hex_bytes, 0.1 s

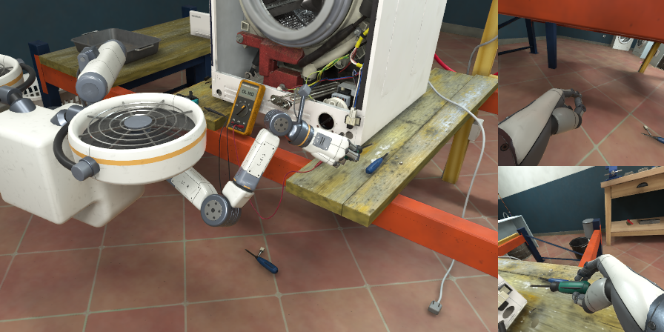R 259 594 1028, 50 66 56, 78 -6 -63, 20, tips 14 30 124, 24 64 125, 7 67 125, -10 43 56, -22 42 51. L -364 982 1414, 71 70 -8, -20 8 -98, 0, tips 33 -78 94, 28 -110 122, 6 -40 64, -10 -38 59, -22 -38 55. Camera 1238, 1 53 85, 100 -1 0

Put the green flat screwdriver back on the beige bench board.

84A7F4899800800800F22800800800800800800800800800800800800800800800800800800800800800FFF800800800800800800800800800800800800800800800
